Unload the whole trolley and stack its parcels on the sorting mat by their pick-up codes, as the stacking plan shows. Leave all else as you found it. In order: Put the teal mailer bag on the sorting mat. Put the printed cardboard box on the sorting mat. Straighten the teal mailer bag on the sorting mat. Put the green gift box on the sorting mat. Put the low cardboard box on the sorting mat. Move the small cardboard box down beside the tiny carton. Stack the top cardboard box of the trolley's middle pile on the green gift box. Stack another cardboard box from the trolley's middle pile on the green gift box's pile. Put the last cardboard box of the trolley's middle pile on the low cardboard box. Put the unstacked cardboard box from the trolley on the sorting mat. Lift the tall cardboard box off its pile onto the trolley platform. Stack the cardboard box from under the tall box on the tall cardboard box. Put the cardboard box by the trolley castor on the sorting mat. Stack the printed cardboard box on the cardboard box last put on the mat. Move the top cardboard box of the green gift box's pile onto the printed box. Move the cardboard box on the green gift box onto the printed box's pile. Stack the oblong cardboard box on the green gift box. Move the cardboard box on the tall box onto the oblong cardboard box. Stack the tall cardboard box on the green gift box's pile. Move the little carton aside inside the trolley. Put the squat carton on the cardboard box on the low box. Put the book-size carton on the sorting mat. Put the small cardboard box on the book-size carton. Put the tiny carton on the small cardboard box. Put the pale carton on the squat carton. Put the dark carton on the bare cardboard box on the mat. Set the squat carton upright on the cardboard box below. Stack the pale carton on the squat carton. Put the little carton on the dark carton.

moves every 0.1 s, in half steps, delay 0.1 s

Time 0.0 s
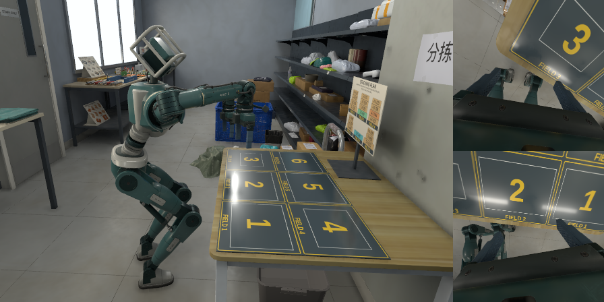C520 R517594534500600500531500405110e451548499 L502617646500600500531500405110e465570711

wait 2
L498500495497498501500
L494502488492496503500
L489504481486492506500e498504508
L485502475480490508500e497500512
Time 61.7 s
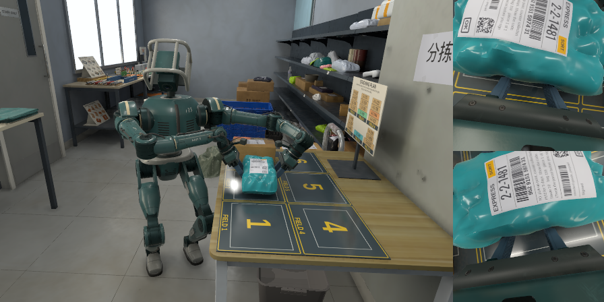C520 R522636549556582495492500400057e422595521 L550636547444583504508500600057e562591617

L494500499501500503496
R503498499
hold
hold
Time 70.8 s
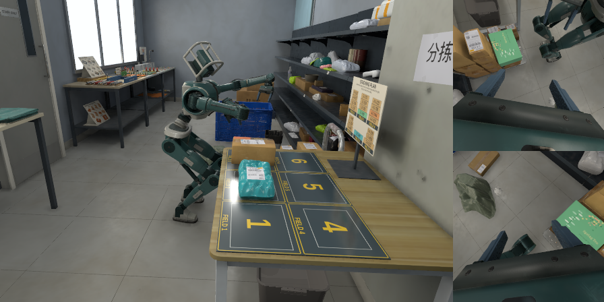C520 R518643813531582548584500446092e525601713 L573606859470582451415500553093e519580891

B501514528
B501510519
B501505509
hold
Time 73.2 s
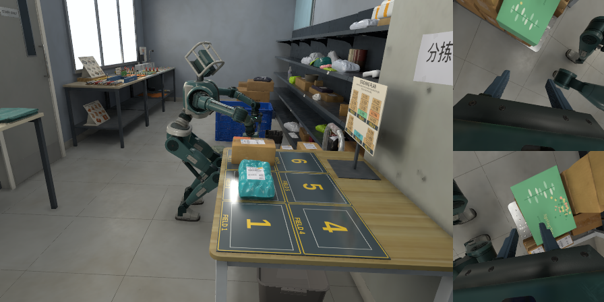C520 R552682765518596520597486480044e520599689 L556668831496597476404490473075e512597902

R547552421485490499500e495502493 L483584443517470502500
R548552419485490499500e498504499 L481584442516470503500
R549550421485490499500e499510502 L483582443514470502500
R551552418485490499500e503516508 L481584442515470501500
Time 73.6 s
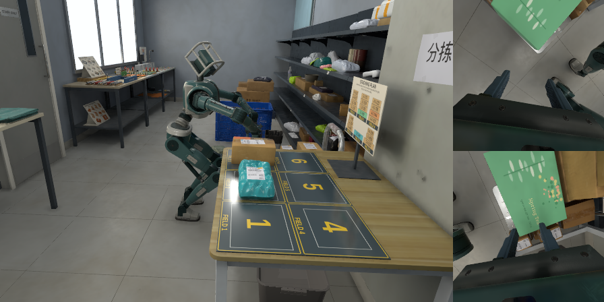C520 R562694747518598510598484489044e518600687 L552687818498599488413492451075e520606890

R549550421485490499500 L482580445515472501500
R545544429485492499500 L483574447514474502500
R537540438487494498500 L485564457513478502500
R529530454490494497500 L489548468509484500500
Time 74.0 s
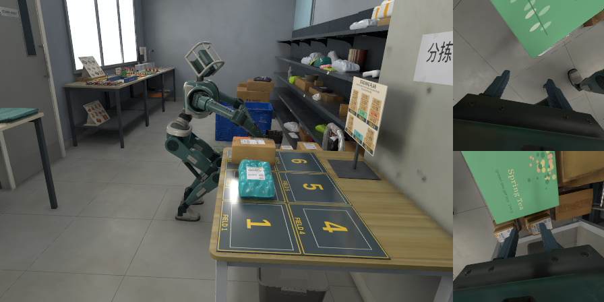C520 R572704731517599500599483498044e519604689 L549704806498600499425498434075e526617873

R520520467494496499500 L492532476506488501500e503518461
R511508486496498500500 L497516488e503504479
R504502495498500499500
hold
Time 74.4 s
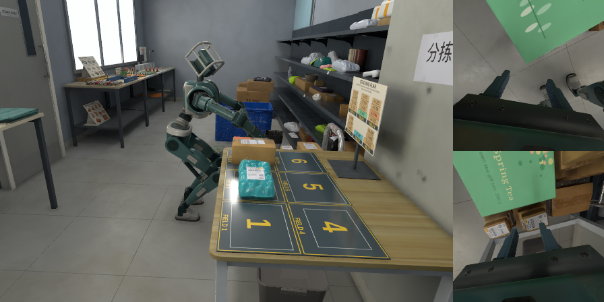C520 R576708725517598496598483501044e519607691 L547710802497600503430500429075e526622864

hold
R501514503 L506512501
R505532504500502500500 L511530501
R507554508 L513552502500502500500
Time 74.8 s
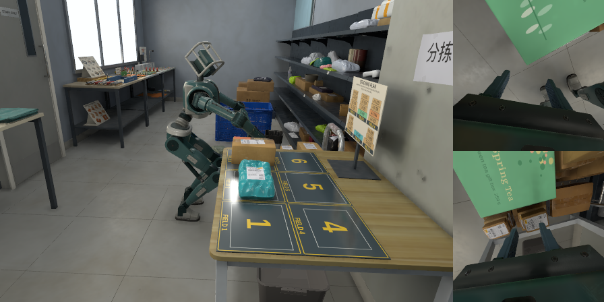C520 R576712725518598496598482500044e519609693 L549713802498600502430500429075e526623863

R511568510500502500500 L517566502500504500500
R509576509 L517574502
R508574506501502498500 L513572502
R505560504 L506558501
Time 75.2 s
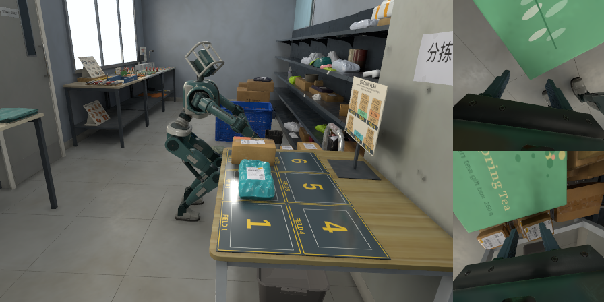C520 R578725727517598496599483499044e520619701 L552727803497600502429500430075e523629857

R503540504 L504540497501502498500
R500520509 L507520490
R498506519e506500514 L511506481
R496500522 L515500478
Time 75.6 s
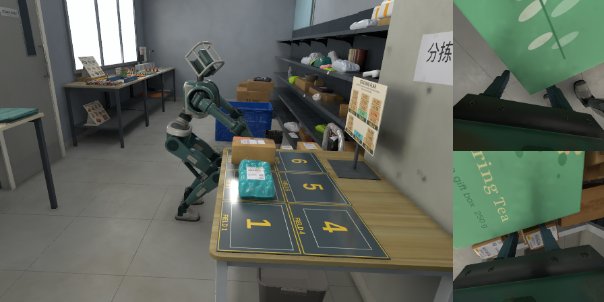C520 R578733729518598496598482499044e518627709 L553734801498600503428500431075e521634850

R496500522 L512500479
R497500521 L511500481
R498500523 L510498478
L508498479
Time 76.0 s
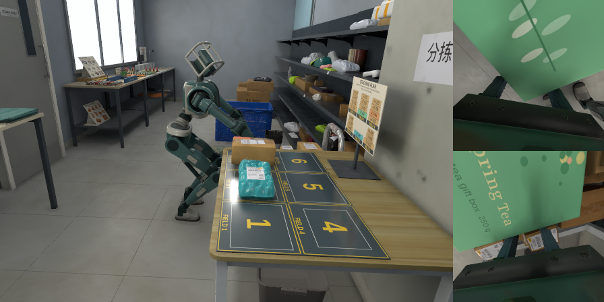C520 R578733731518598495598482499044e519626710 L556734798498600504429501430076e520635845

R496500522
hold
L501496480497502501497
hold
hold
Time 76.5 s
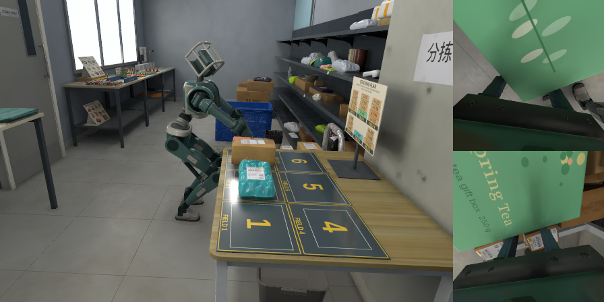C520 R578733731518598495598482498043e519626711 L557734798498600504429501429077e520635844

R496494522 L502490481496504498504
R495486524 L503482479
R495466524 L503462479e518476509
R494448526 L502442477498502499500e524466518
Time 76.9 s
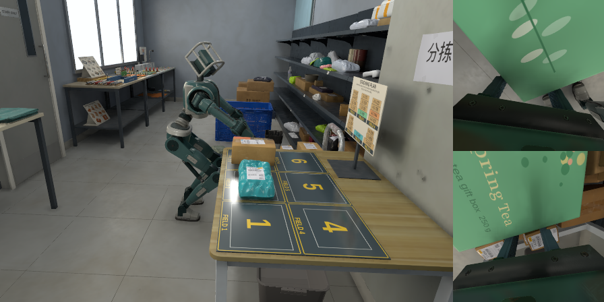C520 R578731731518598494598482498043e520623708 L556733798497600503429501430077e522633846

R496432527 L504426478e525462527
R494420526504498502500 L503414479e527458531
R494410526 L503404479e525452530
R494408526 L503402479e523452526
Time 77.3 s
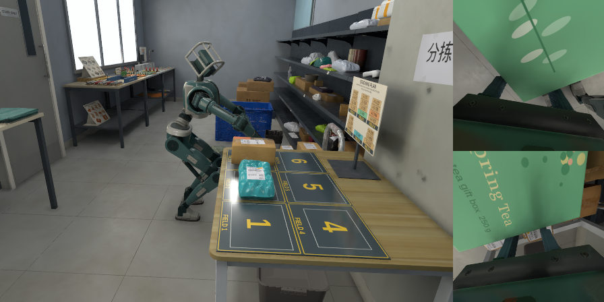C520 R578718731518598494598482498044e522615701 L556720798497600504429501430077e526627852

R494406526 L505400480e520454523
R494408526 L505402480e519452520
R494406526 L503402479496500498500e519450516
R493408523 L503402479
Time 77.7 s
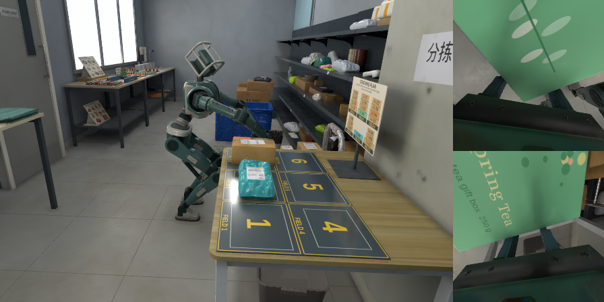C520 R578697731517598494598482498044e521599691 L556699798497600504428501430077e530615861

R496408522e496446480 L506402478
R499406520e493448481 L509400476
R504408515e491452482 L514402471
R506410510e492458485 L518404467
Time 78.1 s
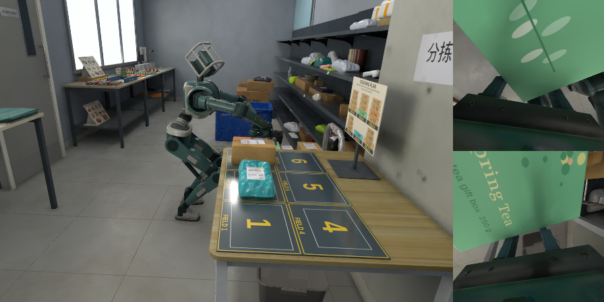C520 R578678730517598494598483498044e519588686 L557679798497600504428501430077e533605864

R511412505e490460489 L520406463
R513410504e490462489 L523406462
R512410503504498500500e491464491 L525406461496502498500
R513410502e490460493 L525406461
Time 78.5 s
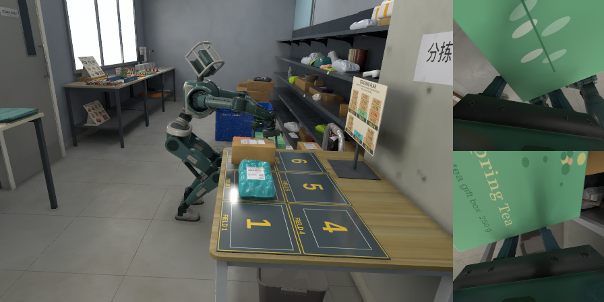C520 R582659726517598494598483497044e517580683 L560661794497600504428501431077e535597861

R513410502 L524406460
R514410502 L523406462498500499500
R514410502 L523406462
R514410502 L523406462
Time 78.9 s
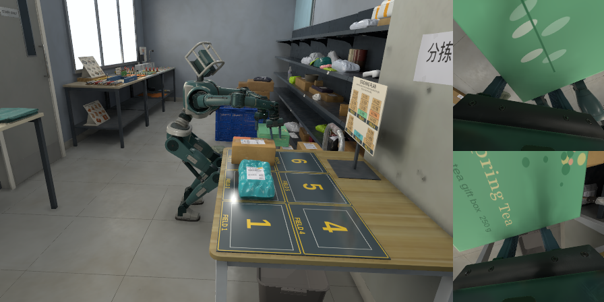C520 R586641721516598494599483496044e515574682 L565642789497600504427500431076e537588856

R513410502504496497500 L521408461e503448457
R514408502 L521408461498500499500e500446453
R514408502 L522406464
R513408504503496499500e500460518 L522406464
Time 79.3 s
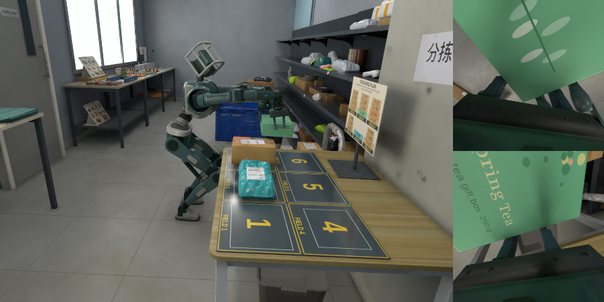C520 R589625717517598494598483495044e514569683 L569626785497600504427500432076e537580850

R514408502 L522408464496500498500
R514410502 L520412463
R512418503504496497500 L517418464
R510428507 L514428467
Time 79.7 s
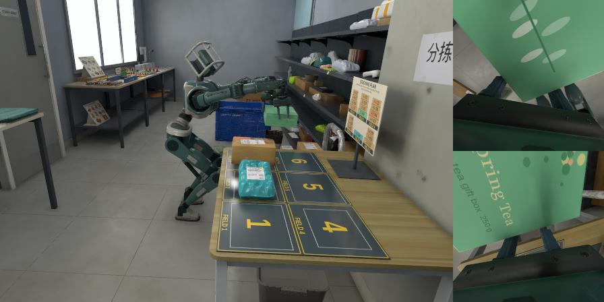C520 R593607712516598494598483494045e515562687 L573608781497600503426500432076e536571841

R507444512 L513446473497500496500
R504460515 L509462478
R499476520 L505478480
hold
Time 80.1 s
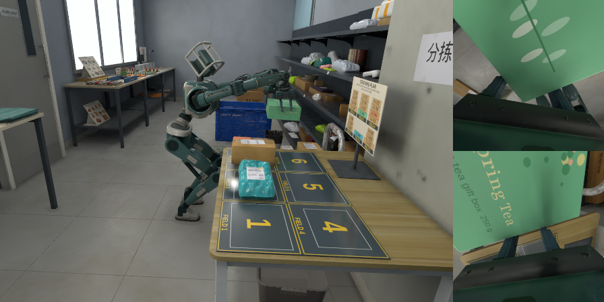C520 R596595709517598495598483494044e516558690 L576596778497600503426500433076e534565832

R498492523
hold
L498494486
hold
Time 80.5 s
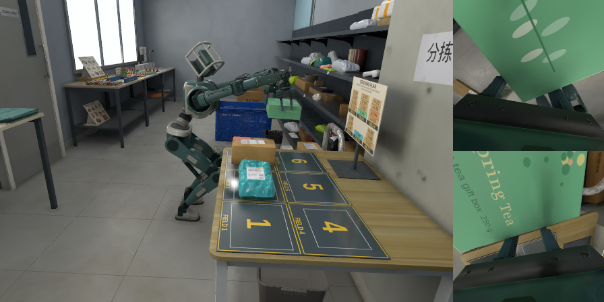C520 R596595709517598494598483494044e516558691 L576596777497600503426500433076e533564832

hold
B499498500
B499496500
B498493500
R496494522 B497491500
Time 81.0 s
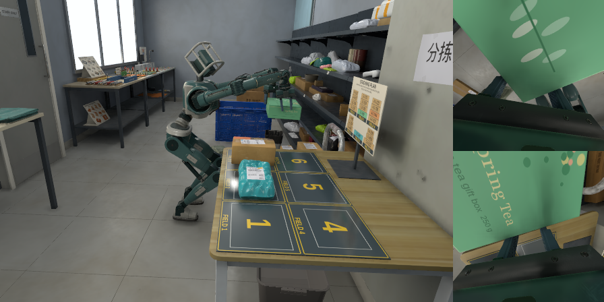C520 R595595708517598494598483494044e516558690 L576596776497600503426500432076e533564831

B495488500
B494485499
B493483499
R496494522 B493480500
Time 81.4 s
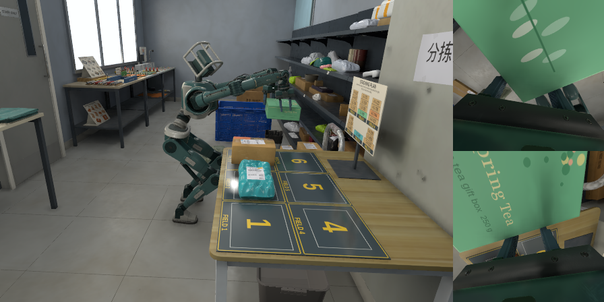C520 R592595701517598494598483494044e513558683 L573596769497600503426500433076e530564824

B492478500
B491476500
B490474500
B490472500
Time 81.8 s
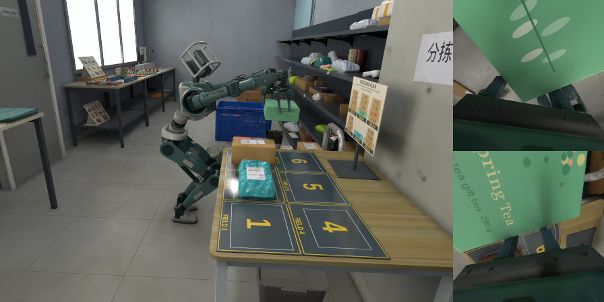C520 R589595693517598494598483494044e510558675 L569596761497600503426500433076e527564817

B489470499
B488468499
B488466500
B488465500
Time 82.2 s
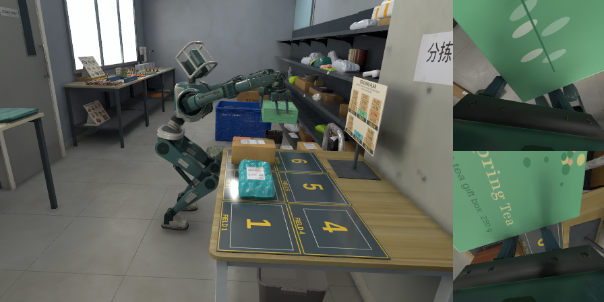C520 R582595677517598494598483494044e503558659 L563596745497600503426500433076e521564800

B487464500
B486463499
B486462499
B486461500
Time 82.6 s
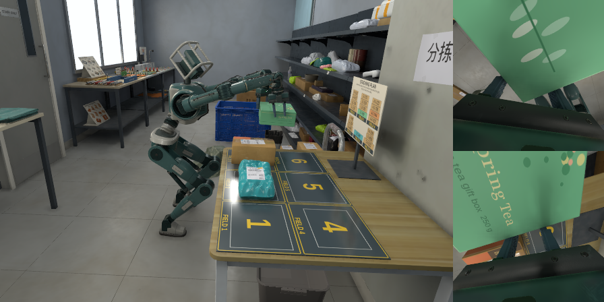C520 R576595661517598494598483493044e496558643 L556596729497600503426500433076e514564784

B485461500
B485461499
B485461499
B486460500
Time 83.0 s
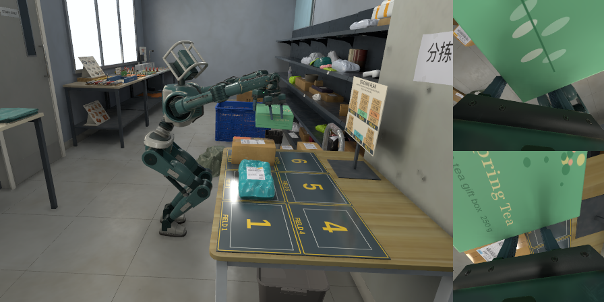C520 R568595644517598494598483493044e489558625 L549596712497600503426500433076e507564767

B486460500
B486461499
B486462499
B486463500
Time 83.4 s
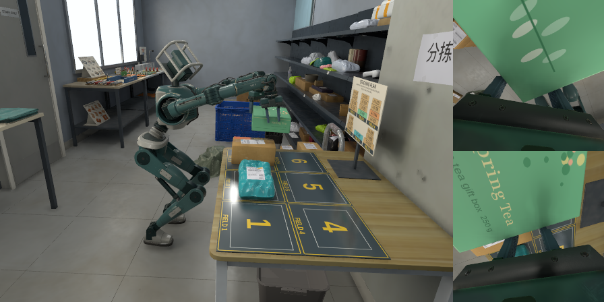C520 R562595629517598494598483493044e483558613 L543596697497600503426500433076e502564754

B486464500
B487465500
B488466499
B488468499
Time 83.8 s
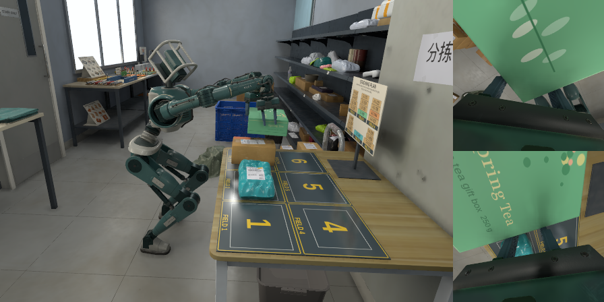C520 R555595611517598494598483493044e475558593 L536596679497600503426500433076e494564734

B489470500
B489472500
B490473500
B491475500
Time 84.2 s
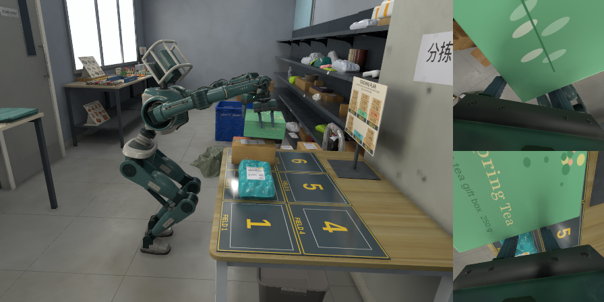C520 R550595600517598494598483493044e471558584 L531596668497600503426500433076e489564725

B492478500
B493480499
B493482499
B494485500
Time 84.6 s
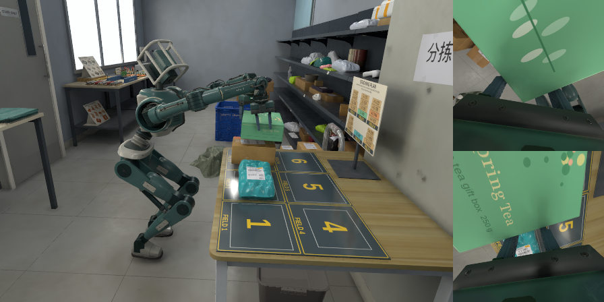C520 R546595590517598494598483493044e467558573 L527596659497600503425500433076e485564715

B496488500
B497490500
B497493500
B498496500
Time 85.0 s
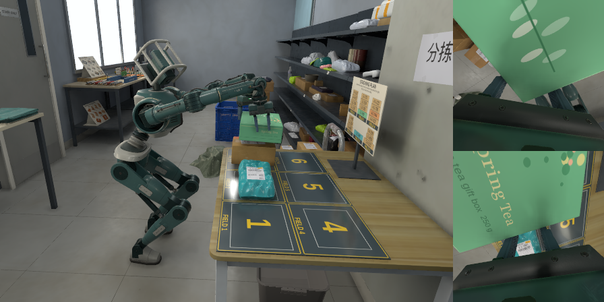C520 R544595585517598494598483493044e464558567 L525596653497600503425500433076e483564709

B500498500
B502497500
B504495500
B506491500
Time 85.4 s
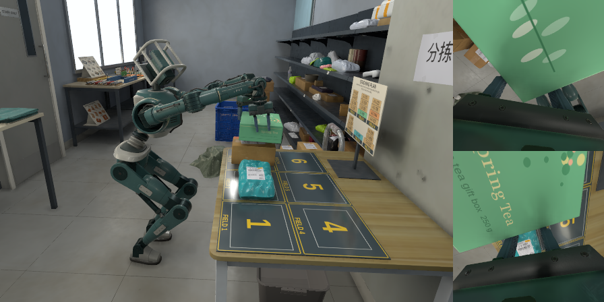C520 R544595584517598494598483493044e464558566 L525596652497600503425500433076e483564707

B509486500
B512482500
B515479500
B517476500
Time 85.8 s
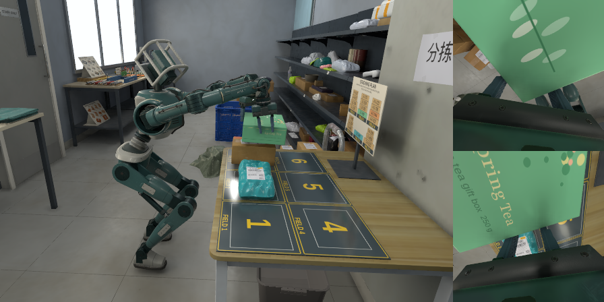C520 R548595577517598494598483493044e467558561 L529596646497600503425500433076e486564702

B519473500
B521471500
B523468500
B524466500
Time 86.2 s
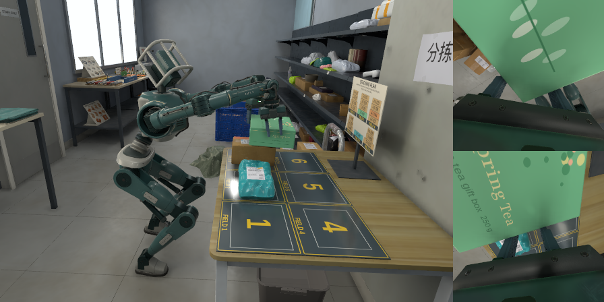C520 R556595565517598494598483493044e475558549 L537596633497600503425500433076e494564690

B525465500
B526464500
B527463500
B527462500
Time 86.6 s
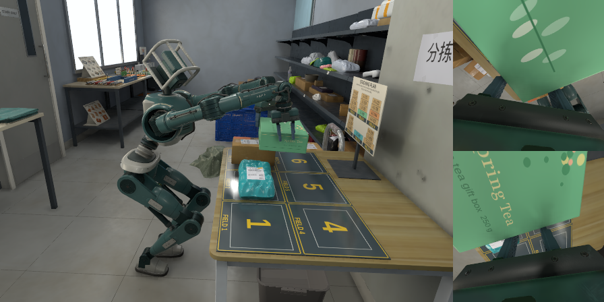C520 R567595549517598494598483493044e485558533 L548596617497600503425500433076e504564674

B527462500
B527462500
B526463500
B525465500
